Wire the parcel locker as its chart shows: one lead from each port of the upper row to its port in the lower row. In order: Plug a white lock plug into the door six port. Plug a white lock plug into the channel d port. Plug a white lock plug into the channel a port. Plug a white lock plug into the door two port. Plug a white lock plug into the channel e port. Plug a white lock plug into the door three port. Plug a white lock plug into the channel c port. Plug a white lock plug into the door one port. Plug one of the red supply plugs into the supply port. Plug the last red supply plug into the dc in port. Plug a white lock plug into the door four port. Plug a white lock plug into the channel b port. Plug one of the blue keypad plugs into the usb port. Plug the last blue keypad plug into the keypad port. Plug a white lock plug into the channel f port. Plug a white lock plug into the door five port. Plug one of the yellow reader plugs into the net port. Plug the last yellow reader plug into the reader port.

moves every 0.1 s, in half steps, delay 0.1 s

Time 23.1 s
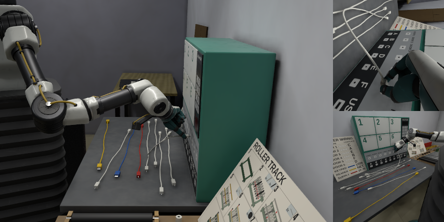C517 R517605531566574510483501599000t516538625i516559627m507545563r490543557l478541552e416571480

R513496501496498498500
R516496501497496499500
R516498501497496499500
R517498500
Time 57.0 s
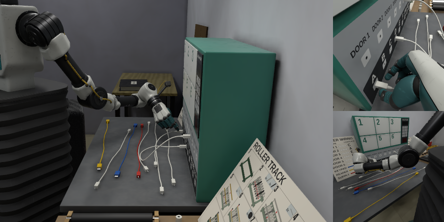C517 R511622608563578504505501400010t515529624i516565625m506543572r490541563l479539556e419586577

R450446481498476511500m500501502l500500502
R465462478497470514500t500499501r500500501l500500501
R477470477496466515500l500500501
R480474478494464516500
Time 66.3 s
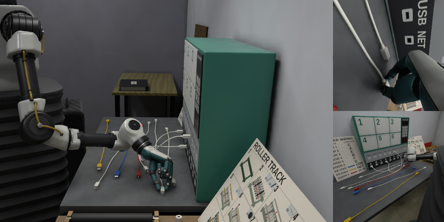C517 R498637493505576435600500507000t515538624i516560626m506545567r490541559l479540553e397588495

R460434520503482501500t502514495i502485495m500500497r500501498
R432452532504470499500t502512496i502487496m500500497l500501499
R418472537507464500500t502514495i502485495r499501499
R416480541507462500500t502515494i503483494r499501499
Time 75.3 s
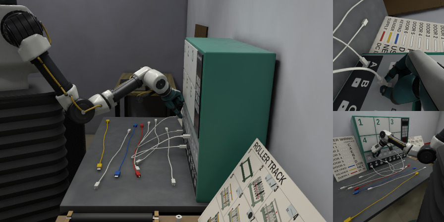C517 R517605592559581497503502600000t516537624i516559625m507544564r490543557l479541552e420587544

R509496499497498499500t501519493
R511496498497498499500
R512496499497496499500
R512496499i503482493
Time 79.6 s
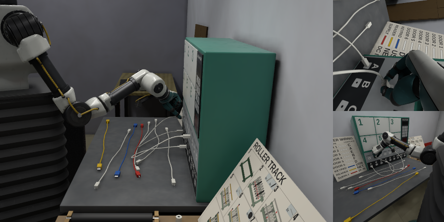C517 R515606592564577503494502600000t515537624i517558625m507545564r490543556l478542551e418589541

R512496499496496498500
R513496498
R516496499499498498500
R518496498
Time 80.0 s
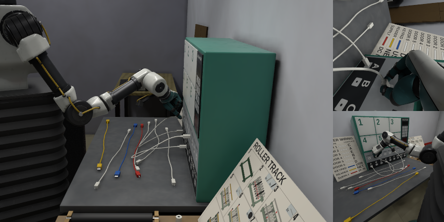C517 R516606592564577503491503600000t516537624i517558625m507545563r490543556l478542551e419588541

R519494499
R520496498
R519496499
Rt500530485
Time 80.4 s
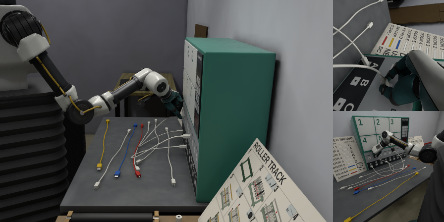C517 R518606592564577503490503599000t519538623i516558626m507545563r490543556l478542551e421587541

hold
hold
R504496499503508498500t499528487i506468483
R498496501508512497500t498524490i505471486
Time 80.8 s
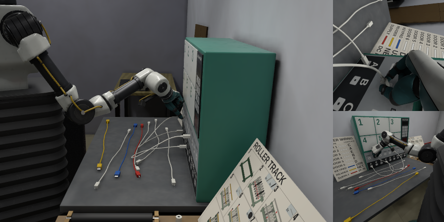C517 R518606592564577503491503600000t519537623i516558626m507545563r490543556l478542551e420587541

R494496502506510498500t498521491i505474488
R493496500t498520492i504476489
R493496500t499519493i504478490
Rt499517494i504479491
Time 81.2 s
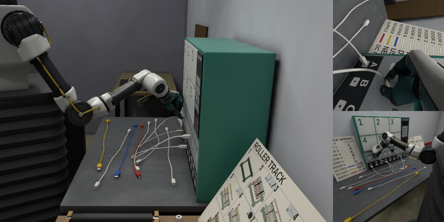C517 R517606592564577502496500600000t516536624i516558626m507545563r490543556l478542551e418588541

hold
Ri502480492
Rt500513496i501485495
Rt500504499i500495499
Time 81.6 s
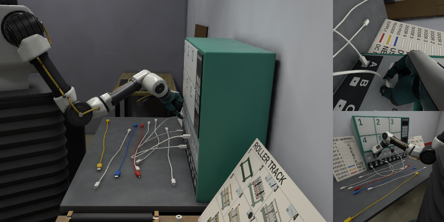C517 R517606592564576502497500600000t515536624i516558626m507545563r490543556l478542551e418589541

Rt501499500i502501500
Rt501497500i501503500
Rt501495500i501504500
Rt500493500i499506499m500499505r500498503l501498502
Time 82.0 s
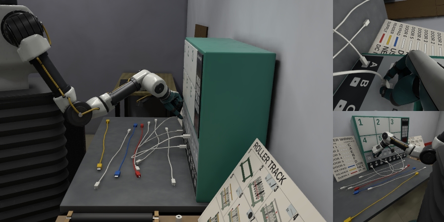C517 R517606592565576502496500600004t516534624i518561626m507545563r490543556l478542551e418589541

Rt499495500i498504499m500500506r501497504l500499503
Rm500500507r500499505l501498506
R494492502m499500506r500499503l500499503
R471470500i499500500m499500502r500500502
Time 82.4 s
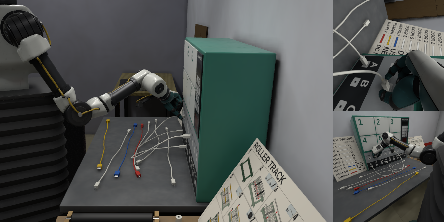C517 R517606592564576502496500600012t515528624i516566625m507544570r490541561l478540555e418589541

R446446496m500500502r500500502l500500502
R431436482500506500500m500500502r500500502
R428440462500514500500r500500502
R437458437500526500500m500500502r500500502l501500502
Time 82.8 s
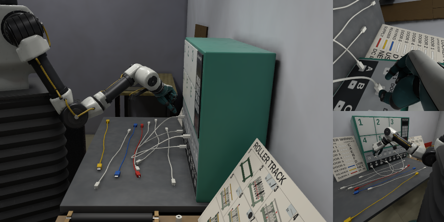C517 R506596590565576501499500600012t515528624i515566625m506544573r490541563l478540557e410592540

R450476413500534500500r500500502
R460490399500540500500r500500502
R467496399500540500500
R470502400498540501500
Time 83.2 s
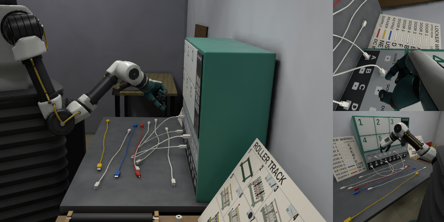C517 R496592571563576485523499597012t515528624i515566625m506544574r490540565l479540559e400596526

R473504404497540499500
R478508408497540499500
R485512415499540498500
R492518421499540498500
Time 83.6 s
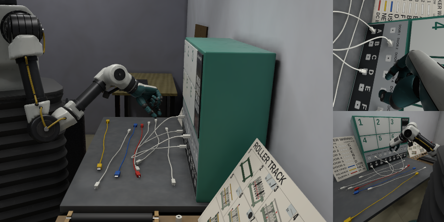C517 R491594550556576468550500587012t515528624i515566625m506544574r490540566l479540559e394594509

R498522426499540498500
R505526433498540501500
R511530439498540501500
R517536444497540499500
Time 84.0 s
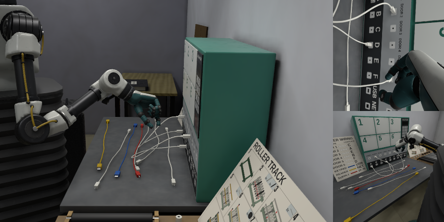C517 R491599534545576453572500569012t515528624i515566625m506544574r490540566l479540559e392591499

R522540451497540499500
R527544457499538498500
R532548461499540498500
R535552463498540501500
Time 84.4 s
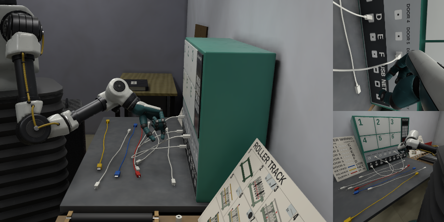C517 R495608523530576442589500546012t515528624i515566625m506544574r490540566l479540559e394592502

R538554464498540501500
R539558466499538498500
R539562468499536498500
R537564477500526500500
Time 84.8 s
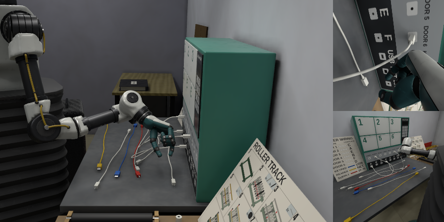C517 R503621514512576436598500519012t515528624i515566625m506544574r490540566l479540559e402593510

R531560488500514500500
R517538496500506500500
R503512501
R498498501499500498500
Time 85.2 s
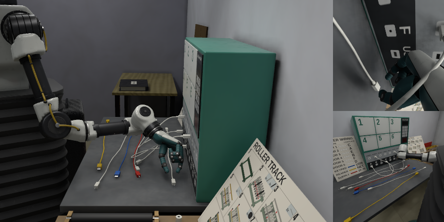C517 R508631512505576435600501508012t515528624i515566625m506544574r490540566l479540559e406592514

hold
R498496501
hold
hold
R501498502
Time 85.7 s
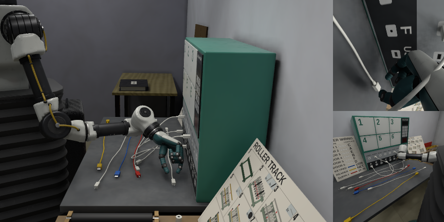C517 R508631511506575435600500508012t515528624i515566625m506544574r490540566l479540559e406592514

hold
R501496502
hold
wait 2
R498510487t500503499i500497499
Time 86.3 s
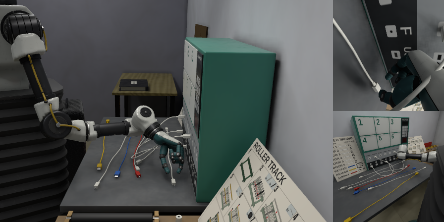C517 R508631512505575435600500508012t515528624i515566625m506544574r490540566l479540559e406592514

R501524473500498500500t501507498i501493498m500500498r500500498l500500499
R500532476t500502500i500498500m499500500r500499500l500499500
R499530488t500505499i500496499m500500499r500500499l500500499
Rt500508498i501492498m500500497r500500497l500500497
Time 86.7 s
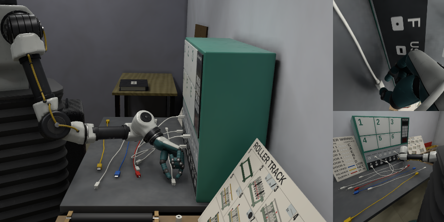C517 R508637507506575435600500509006t515532623i516562625m506543573r490540565l479539559e406592512

R498504501t500497501i500503501m500500501r500500501l500500501
Rt500494502i499505502
Rt500493502i499507502m500500502r500500502l500500502
R498500501t500502501i500499501m500500501r500500501
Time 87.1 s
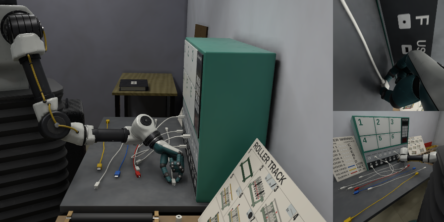C517 R508638507506575435600500509008t515530624i515563625m506543574r490540566l478539559e406592512

Rt500506500i500495500
Rt501507500
Rt501507500i501493500
Rt500506500i501493500
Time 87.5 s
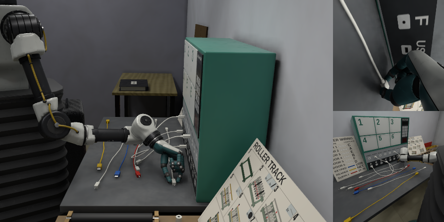C517 R509638507506575435600500509003t515535625i515561626m506543574r490540566l478539559e406592512

Rt501502499i501496499
Rt501506497i502492497m500500499r500501499
Rt501511496i502488495m500500497r500500497l501500497
Rt501513496i502486495
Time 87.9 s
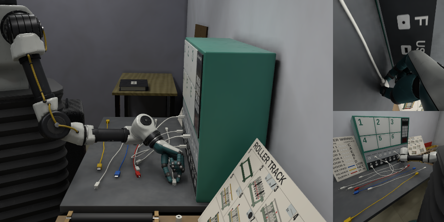C517 R509638507507575435600500509001t515536624i516560626m506543574r490540565l478539559e406592512

Rt501512496m500500497r500500497
Rm500500497r500500497l501501498
Rm500500497r500500497l501501498
Rm500500497r500500497l500501498
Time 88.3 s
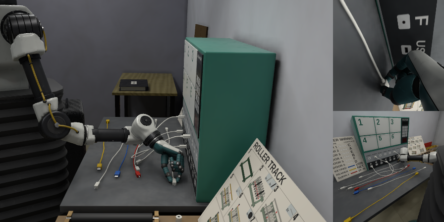C517 R509638507507575435600500509000t515536624i516559626m506544569r490540561l479540555e406592512

R496494501t502514496i503485495m500500497r500500497l500500498
R494464502501498502500t502518494i503481493m500500497l500500498
R492428506500494500500t502516495i503483494m500500497r500501498l500501498
R481412518500482500500t501514495i502485495m500500497l500501498
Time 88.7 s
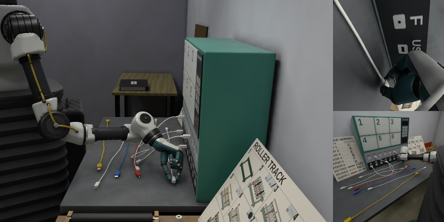C517 R508631508508576435599500511000t515537624i516559626m506544566r490540558l479540553e405592509

R467418530500468500500t501512496i502487496m500500497r500501498
R459428536498462501500t502514495i503485494m500501498r499501499l500501499
R460436537500460500500t502516494i503483493
R462444536500460500500t502518493i503481492m500501499r499502499
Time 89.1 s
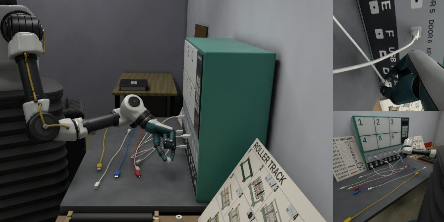C517 R501616514523575439594500535000t515536624i516559626m506545563r490541557l478542551e398590499

R463450535500460500500t502519493
R466456535500460500500
R472462537500460500500
R479468536501460502500
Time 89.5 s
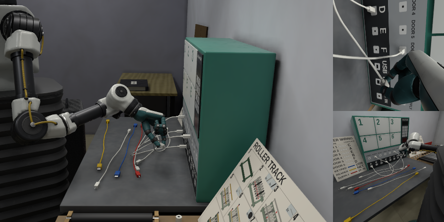C517 R495607521540575448580500561000t515536624i516559626m507545563r490543556l478542551e393585488

R486472536501460502500
R493480536500460500500
R499486537500460500500
R506492537500460500500
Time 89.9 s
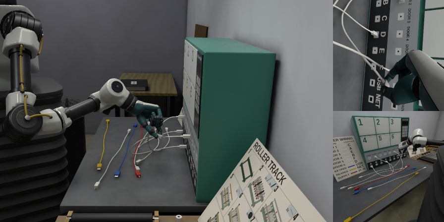C517 R494603529553575461559500581000t515536624i516559626m507545563r490543556l478542551e395578478

R513498537501460502500
R519506535501460502500
R525510536500462500500
R529516536500460500500
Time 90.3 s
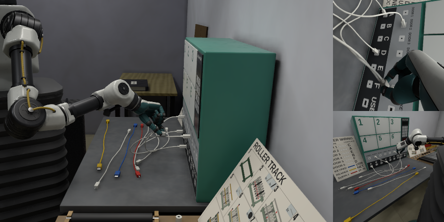C517 R497605536562575477534501594000t515536624i516559626m507545563r490543556l478542551e400574475

R533520538500460500500
R535524537500460500500
R537532535503462501500
R541554528503470501500
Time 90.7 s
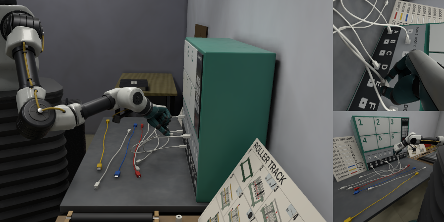C517 R505610544566575496506500600000t515536624i516559626m507545563r490543556l478542551e407576480

R540574519500480500500
R528580512500490500500
R515570507500496500500
R504542502
